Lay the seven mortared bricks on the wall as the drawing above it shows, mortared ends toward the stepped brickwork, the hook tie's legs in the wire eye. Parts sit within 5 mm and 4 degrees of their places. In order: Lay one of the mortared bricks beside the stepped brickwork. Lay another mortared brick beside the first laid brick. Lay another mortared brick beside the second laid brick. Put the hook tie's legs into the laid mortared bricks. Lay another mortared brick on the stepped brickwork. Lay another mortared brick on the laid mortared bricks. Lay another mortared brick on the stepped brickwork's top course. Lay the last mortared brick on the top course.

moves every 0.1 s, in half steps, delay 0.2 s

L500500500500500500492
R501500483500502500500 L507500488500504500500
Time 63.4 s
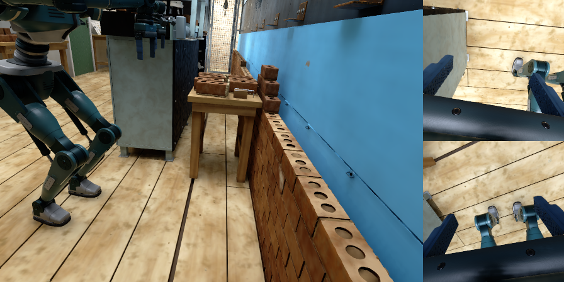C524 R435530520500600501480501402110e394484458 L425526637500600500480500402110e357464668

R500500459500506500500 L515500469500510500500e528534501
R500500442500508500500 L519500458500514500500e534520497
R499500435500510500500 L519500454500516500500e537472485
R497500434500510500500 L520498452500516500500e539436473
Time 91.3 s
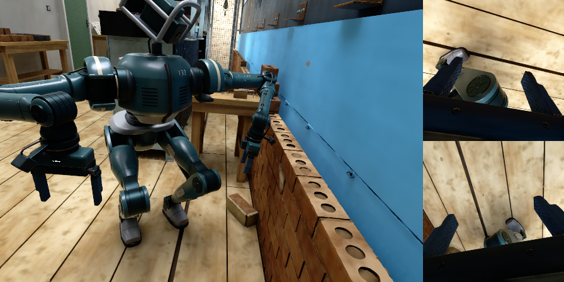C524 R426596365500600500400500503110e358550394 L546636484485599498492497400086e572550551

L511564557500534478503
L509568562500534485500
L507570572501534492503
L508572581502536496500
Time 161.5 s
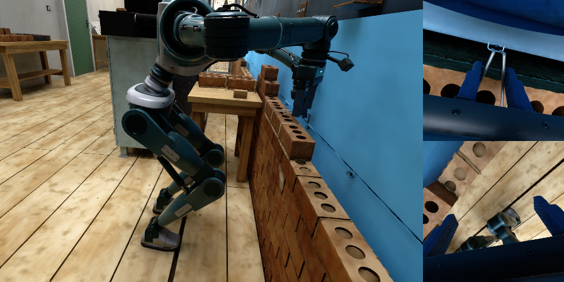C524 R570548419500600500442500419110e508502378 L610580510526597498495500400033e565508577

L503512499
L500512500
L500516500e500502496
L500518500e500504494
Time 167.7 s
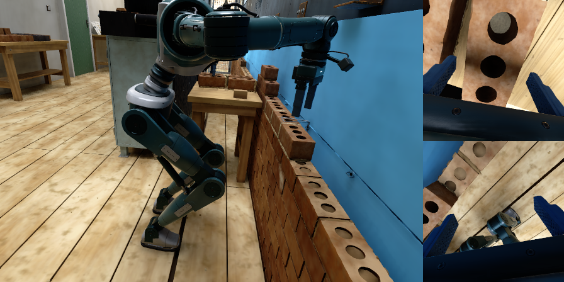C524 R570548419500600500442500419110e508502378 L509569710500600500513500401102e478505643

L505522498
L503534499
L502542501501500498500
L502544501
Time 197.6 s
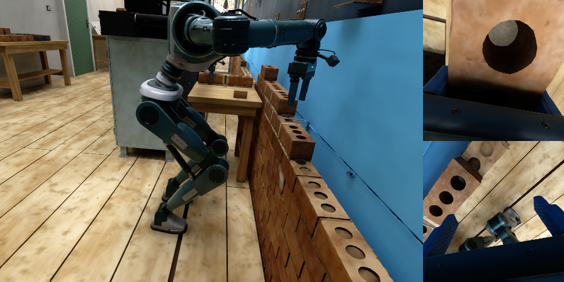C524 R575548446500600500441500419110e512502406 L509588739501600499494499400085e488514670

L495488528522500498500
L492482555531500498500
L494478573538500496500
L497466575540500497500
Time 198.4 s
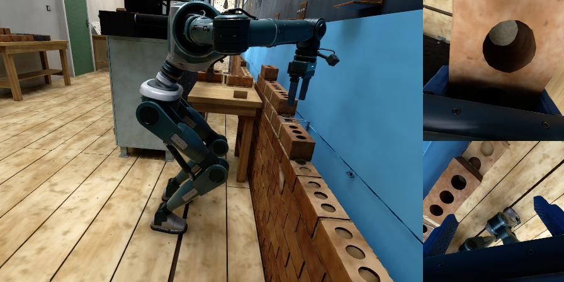C524 R575548447500600500441500419110e512502406 L506581759501594535498535406085e482511670

L532420511517480501500
L541420491507478499500
L547426470503476499500
L550434453503474499500
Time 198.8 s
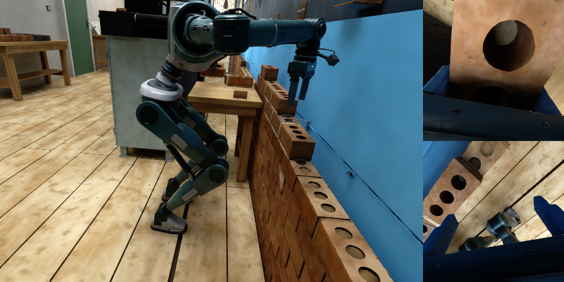C524 R575548446500600500441500419110e512502406 L512568762494589545513545412085e483506671

L557436437503474499500
L557438424503474499500
L558444413502472501500
L554452407500472500500
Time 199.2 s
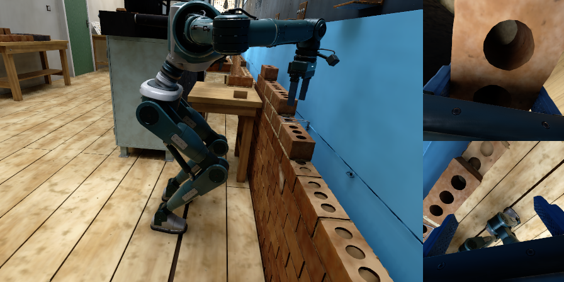C524 R575548446500600500441500419110e512502406 L523557750484589543530546417085e482502671

L551458402503472499500
L548462399503470499500
L546464395500470500500
L544468395500470500500
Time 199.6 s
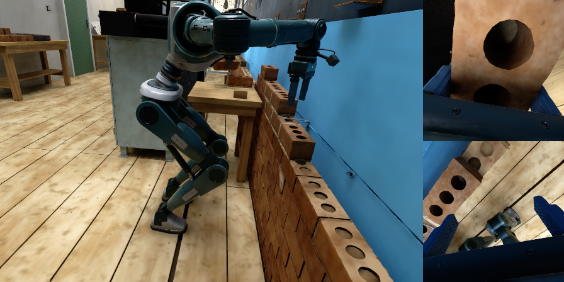C524 R575548446500600500441500419110e512502406 L534551730475589539548546426085e483501671

L541472391500470500500
L541472391502468501500e536504502
L539474391501468503500e540504502
L537478394499470502500
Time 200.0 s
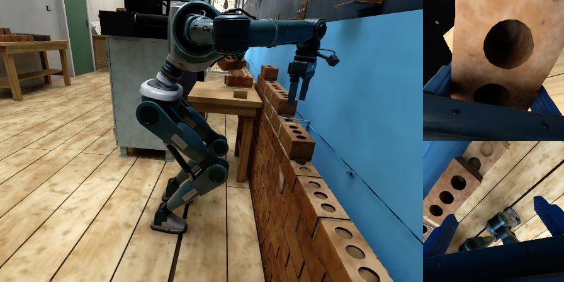C524 R575548446500600500441500419110e512502406 L543548708467589532565546439085e490501672

L527480418499478502500
L516482446499486502500
L512484462500490500500
L512484462500490500500
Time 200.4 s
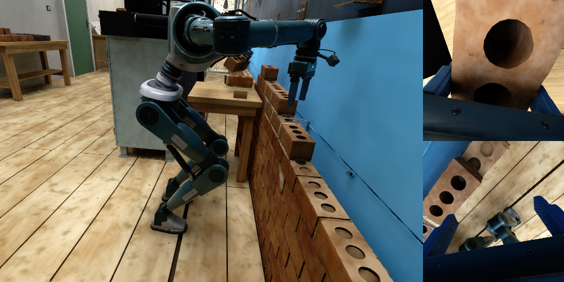C524 R575548446500600500441500419110e512502406 L550547691461589525574546451085e497500672

L512484460500490500500
L512484462499490502500
L511484468500490500500
L510484472502490501500
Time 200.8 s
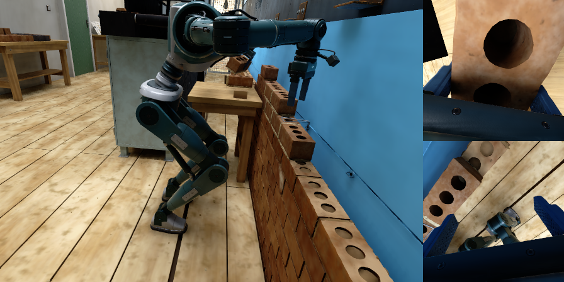C524 R575548446500600500441500419110e512502406 L552547683459589522577546457085e500498672

L509484473502492501500
L507484473499494502500
L508482475500494500500e512498496
L510480476502492501500
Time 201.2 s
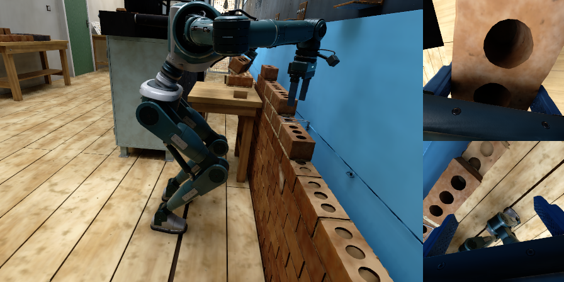C524 R575548446500600500441500419110e512502406 L554547678458589519580546461085e502497671

L508482475502492501500
L507484477500492500500
L510484472500492500500
Re500500500 L518480456503488499500e508512501
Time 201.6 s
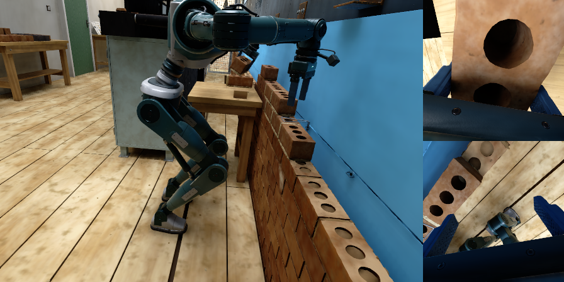C524 R575548446500600500441500419110e512499406 L555547673457589517582546466085e505495671

Re503516499 L525486435502484501500e520520498
Re503516499 L535482415501478503500e553500492
Re503506499 L548476385501472503500e576496484
Re503524499 L562470357504468500500
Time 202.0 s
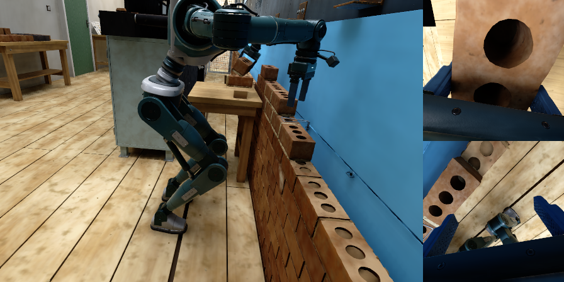C524 R575548446500600500441500419110e512499406 L557549666456589513584546472085e508496671

L571462339505468498500
L575448334506468496500
L569452349505474493500
L550476391500488494500
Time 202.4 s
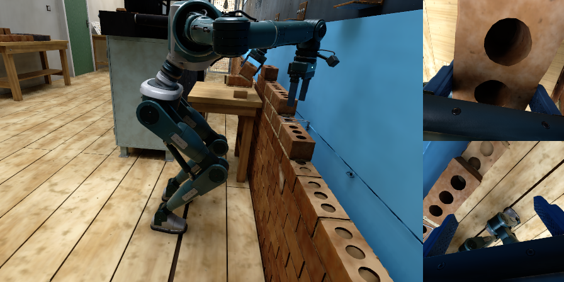C524 R575548446500600500441500419110e512502406 L567549641455589504588545489085e523497667

L534492428498492495500
L528488442
L518484466
L509482489
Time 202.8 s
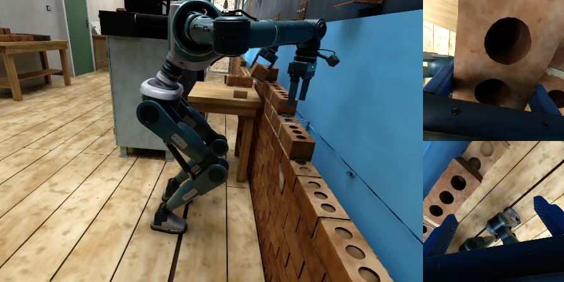C524 R575548446500600500441500419110e512502406 L575549623457590501590543496085e535495661

hold
L503484497500500500500
hold
hold
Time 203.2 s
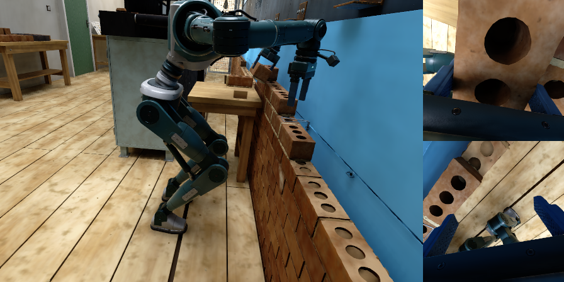C524 R575548446500600500441500419110e512502406 L576548622458591501591542496085e536495660

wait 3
L502484496
L500484494
L502482490
L502484490
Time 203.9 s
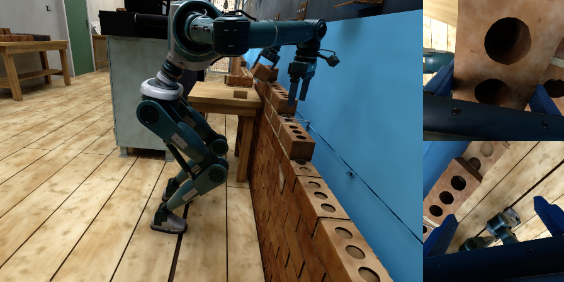C524 R575548446500600500441500419110e512502406 L576548621458591501591542496085e536495660

hold
hold
hold
L501478507499500502500
L502472516497498503500
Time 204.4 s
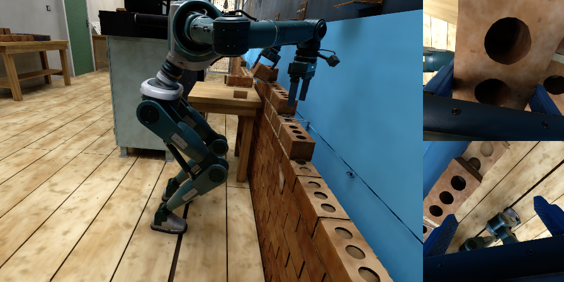C524 R575548446500600500441500419110e512502406 L576548620458591501591542496085e537495660

L508482527497498501500
L520472530
L535476521501500498500
L548486505500500494500
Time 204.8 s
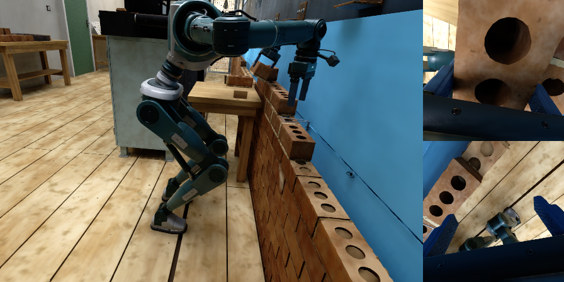C524 R575548446500600500441500419110e512502406 L578547625458591499591542495085e536495660

L562502497501500483500
L572504499500498470500
L571504501500498463500
L565502505500500463500
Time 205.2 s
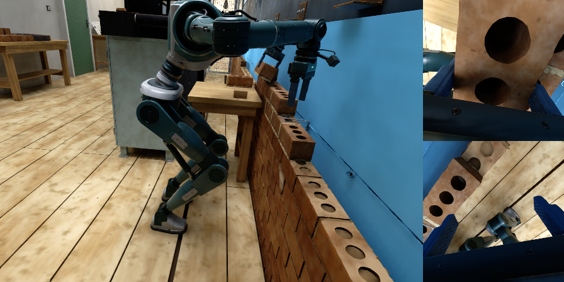C524 R575549446500600500441500419110e512502406 L589547626467594498594533495085e539495658

L547498507500500468500
L528496510498498473500
L510494508499500482500
L503494508499500487500
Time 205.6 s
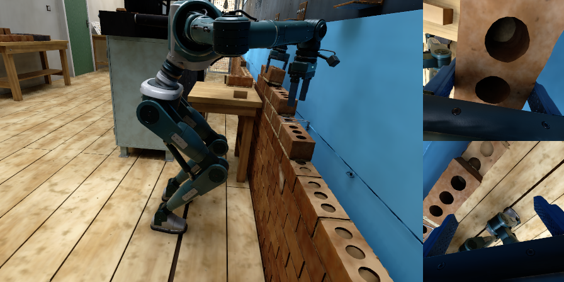C524 R575549446500600500441500419110e512502406 L601551628492600498600508496085e537496660

L500494506501498492500
L497496507
L498498506
L498500506e497498501
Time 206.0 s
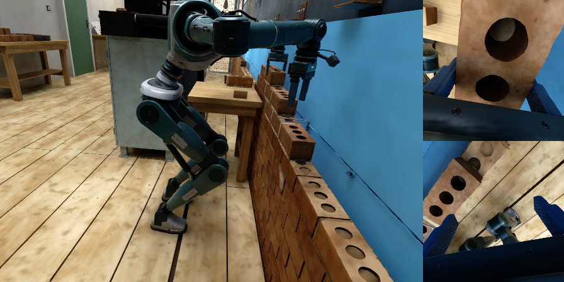C524 R575549446500600500441500419110e512502406 L601553628500600497600500495085e534497661

Le497496501
hold
hold
L498494506500498500509
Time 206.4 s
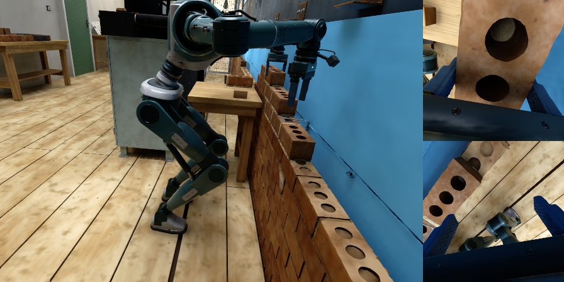C524 R575549446500600500441500419110e512502406 L601553628500600497600500495085e534496661

L498502504500498500516
L498500504
hold
hold
hold
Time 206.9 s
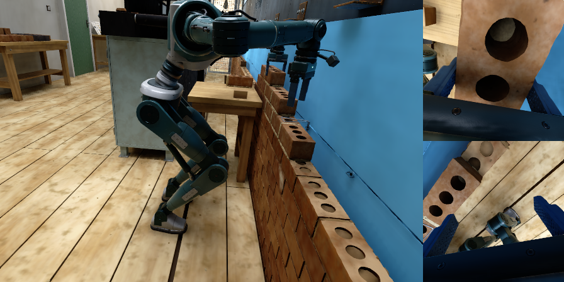C524 R575549446500600500441500419110e512502406 L601553628500600497600500495086e534497661

L497504501500498500500
L497500501
L497476501
L498450506500502500500
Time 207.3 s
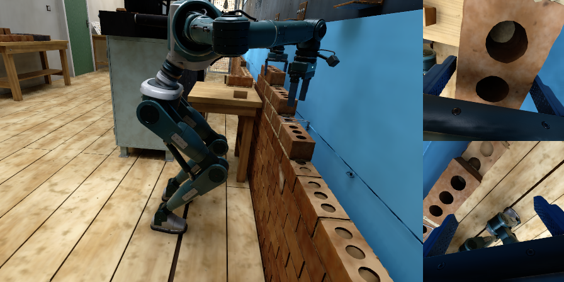C524 R575549446500600500441500419110e512502406 L601553629500600497600500496101e534497662

L489438526500512500500
L478440554500526500500
L460460587501540503500
L445484611501550503500
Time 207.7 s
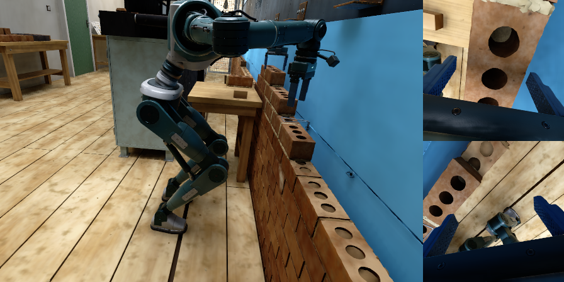C524 R575549446500600500441500419110e512502406 L599541634501600497599499487101e530494664

L432498621502556501500
L429502620500558500500
L426504616500556500500
L426510616502556501500
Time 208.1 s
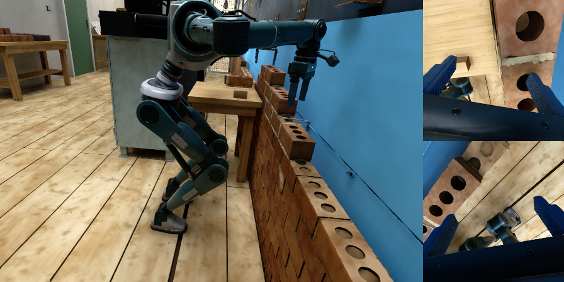C524 R575548446500600500441500419110e512502406 L585539659500600498586499449101e513496670

L429522618502556501500
L435536616502556501500
L442552614502558501500e459512500
Re501506503 L448562610500558500500e474512500
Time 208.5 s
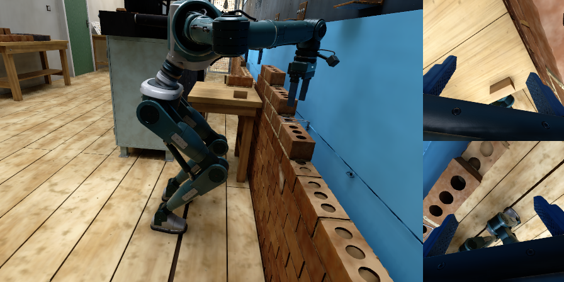C524 R575548446500600500441500419110e512502406 L570544684500600498558499419101e498498672

L456572605500556500500
L464574598501554498500
L471572585503546499500
L480562570502540501500
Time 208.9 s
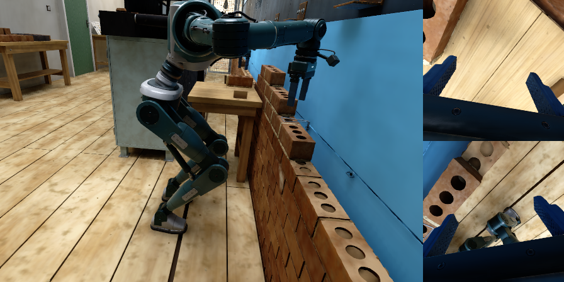C524 R575548446500600500441500419110e512503406 L560558707500600498521498402101e495500672

L486548550502532501500
L492536536503522499500
L496518520501512498500
L501506507500504500500
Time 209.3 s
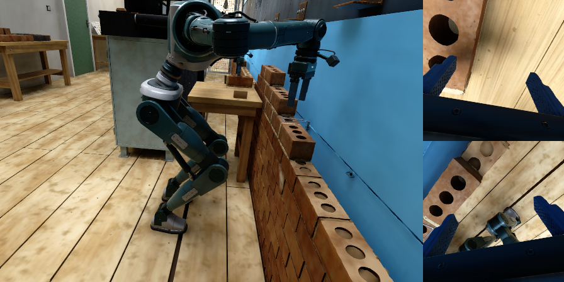C524 R575548446500600500441500419110e512503406 L556569719500600499497499400101e501500672

hold
hold
hold
hold
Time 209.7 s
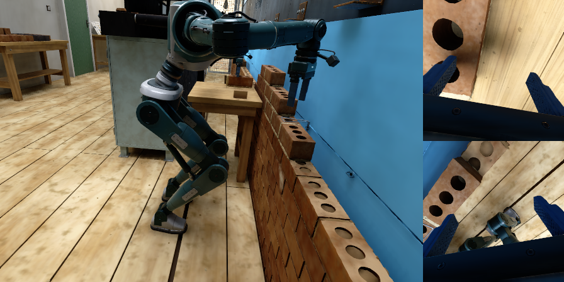C524 R575548446500600500441500419110e512503406 L556570720500600499496499400101e502500671

L499500502
L500500506
L499502508
L500502506
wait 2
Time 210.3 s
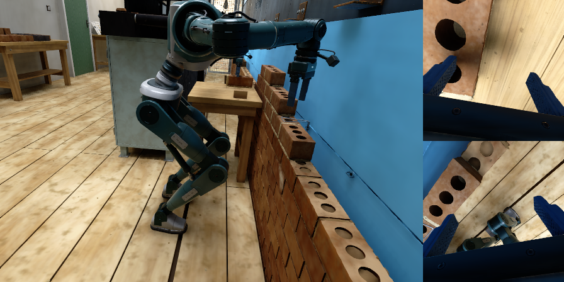C524 R575548446500600500441500419110e512503406 L556570721500600499496499400101e503500671

hold
B501503500
B504511500
B507520500
B509526500
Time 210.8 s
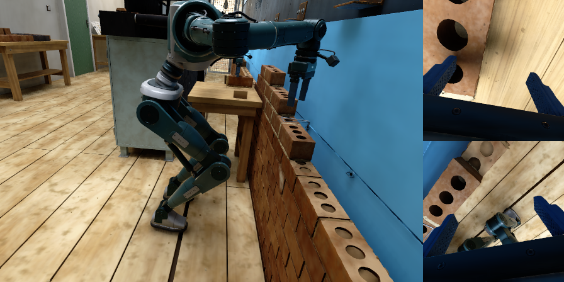C524 R575548447500600500441500419110e513503408 L556570722500600499496499400101e504500673

B510528501
L500500500 B509526501
B507520500
B504512500
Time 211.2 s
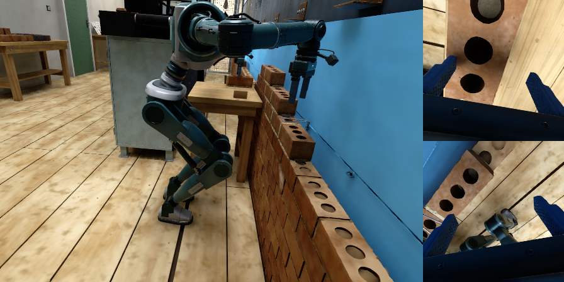C524 R580548458500600500441500419110e518503419 L561570733500600499496499400101e509500684

hold
hold
hold
hold
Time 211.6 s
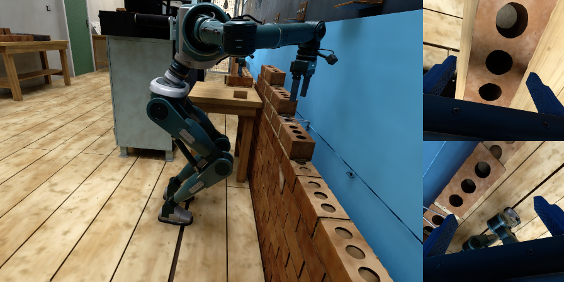C524 R581548462500600500441500419110e519503422 L562570738500600499496499400101e510500687

hold
hold
L505506498
L509512495500502500500
L509512495
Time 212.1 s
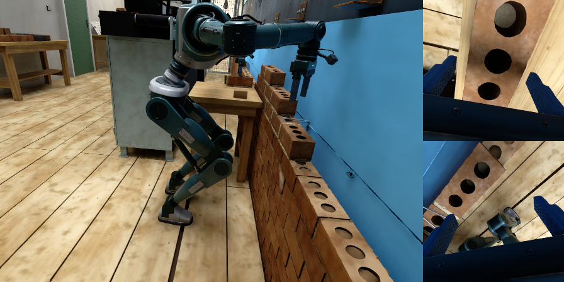C524 R581548462500600500441500419110e519503422 L562570738500600499496499400101e510500687

L508510497
L505516498
L502526501
L499532502
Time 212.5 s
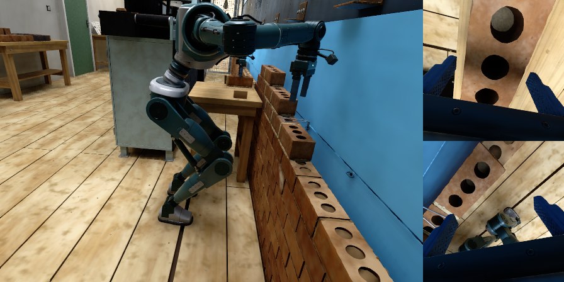C524 R581548462500600500441500419110e519503422 L564573737500600499495499400101e512501687

L500534500
L501536498
L500534500
L500530500500502500500
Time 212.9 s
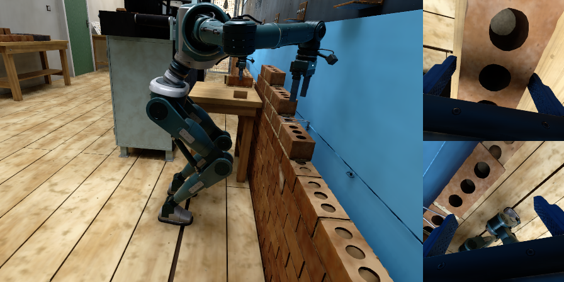C524 R581548462500600500441500419110e519503422 L564580737500600499495499400101e515502686

L500524500
L500516500
L500510500
hold
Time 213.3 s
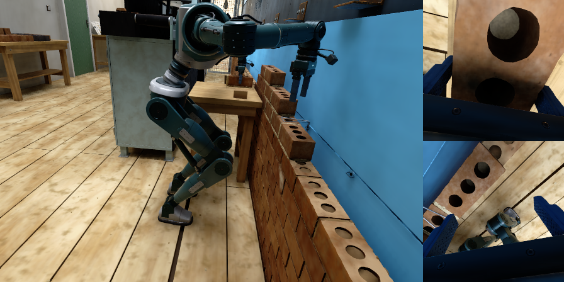C524 R581548462500600500441500419110e519503422 L564586737500600499495499400101e518504686

hold
L500500500500500500469
hold
hold
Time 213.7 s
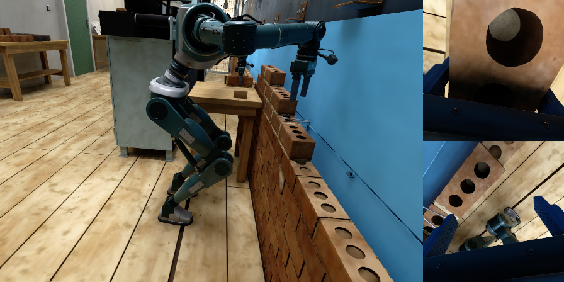C524 R581548462500600500441500419110e519503422 L564587737500600499495499400101e518504686

hold
hold
hold
hold
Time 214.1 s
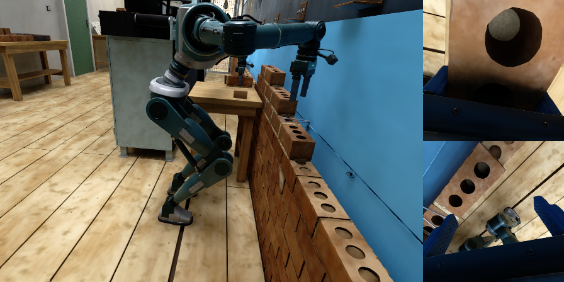C524 R581548462500600500441500419110e519503422 L564587737500600499495499400085e518504686

hold
L499496491493500501500
L498492478485500500500
L497486460473500502500
L495480444464498503500
L496476436462498504500
L494468430462500504500
